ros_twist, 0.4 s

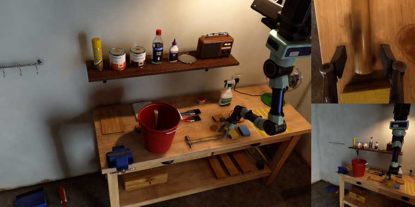R 138 119 38, -2 41 -91, 100 3 0, 53. Base. Camera -1025 970 1420, 74 -21 -64, -22 -97 5

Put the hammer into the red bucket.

twist: {linear: {x: -0.001, y: 0.016, z: -0.039}, angular: {x: -0.02, y: 0.00, z: 0.01}}
gripper: {position: 0.053}
cmd_vel: {linear: {x: 0.000, y: 0.000}, angular: {z: 0.000}}
